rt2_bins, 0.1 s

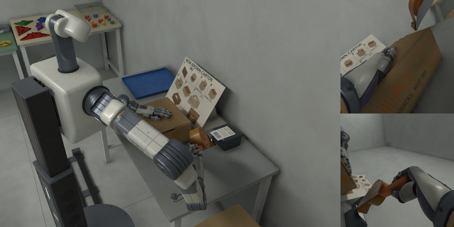R 341 -421 232, 88 44 -16, -10 51 85, 16, tips 16 28 124, 27 58 125, 3 61 124, -10 44 56, -22 42 51. L 475 -3 67, 26 -37 -89, -59 67 -45, 28, tips 51 -105 74, 27 -143 97, 4 -153 102, -18 -144 98, -40 -122 85. Base. Camera -411 -1052 1154, 56 58 -59, 73 -69 0

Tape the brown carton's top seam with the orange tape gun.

0 130 129 125 133 132 139 255 127 127 128 129 129 129 128 127 127 128 128 128 128 128 128 128 128 128 128 128 128 193 127 127 128 128 128 129 128 128 128 128 128 128 127 129 128 128 128 128
